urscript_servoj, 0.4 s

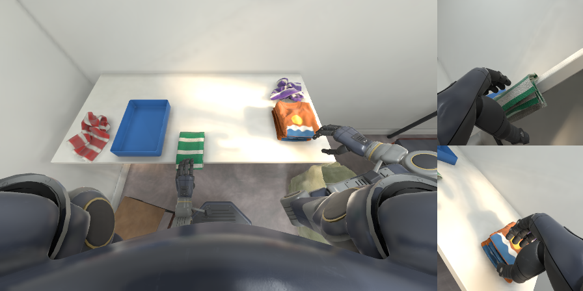R joints 47 19 22 105 59 -115 -67, 363 -393 178, 32 19 -93, 80 46 37, 44, tips 15 17 124, 21 76 126, 4 77 126, -13 77 122, -27 79 109. L joints 18 -40 -14 78 -10 56 -3, 322 128 -7, 85 0 -53, -53 0 -85, 91, tips 15 6 124, 21 -99 125, 4 -99 126, -13 -100 121, -28 -98 106. Torso joints 624. Base. Head 0 62. Camera 96 -1 666, 47 0 -88, 0 -100 0
servoj([0.8132, 0.3251, 0.3887, 1.8245, 1.0366, -2.0070, -1.1638]) # right
rq_move(137) # right
set_thumb([0.015, 0.017, 0.124]) # right
set_index([0.021, 0.076, 0.126]) # right
set_middle([0.004, 0.077, 0.126]) # right
set_ring([-0.013, 0.077, 0.122]) # right
set_little([-0.027, 0.079, 0.109]) # right
servoj([0.3174, -0.6976, -0.2401, 1.3552, -0.1689, 0.9747, -0.0483]) # left
rq_move(15) # left
set_thumb([0.015, 0.006, 0.124]) # left
set_index([0.021, -0.099, 0.125]) # left
set_middle([0.004, -0.099, 0.126]) # left
set_ring([-0.013, -0.100, 0.121]) # left
set_little([-0.028, -0.098, 0.106]) # left
set_torso([0.624])
set_base([0.000, 0.000, 0.0000])
set_head([-0.0009, 1.0808])

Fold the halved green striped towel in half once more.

set_middle([0.004, 0.076, 0.125]) # right
set_ring([-0.012, 0.076, 0.122]) # right
set_little([-0.027, 0.078, 0.109]) # right
servoj([0.3256, -0.6693, -0.2504, 1.3491, -0.1664, 0.9513, -0.0481]) # left
set_thumb([0.015, 0.005, 0.125]) # left
set_middle([0.004, -0.100, 0.126]) # left
set_little([-0.028, -0.100, 0.105]) # left
